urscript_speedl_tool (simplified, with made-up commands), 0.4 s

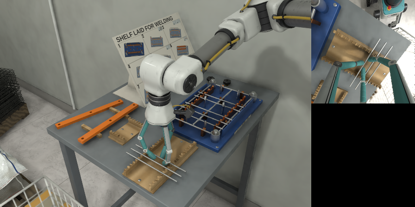R -1 613 641, 0 100 -1, -63 0 -78, 20, tips 0 -3 197, 20 12 200, -20 12 200. Base. Camera 640, -2 55 84, 100 3 0

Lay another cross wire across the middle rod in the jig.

speedl(in_tool([0.002, -0.001, -0.040, 0.00, 0.00, 0.00]), a=5)
rq_move(249)
set_thumb([0.000, 0.000, 0.000])
set_index([-0.006, -0.007, -0.002])
set_middle([0.003, -0.004, 0.001])
set_base([0.000, 0.000, 0.000])
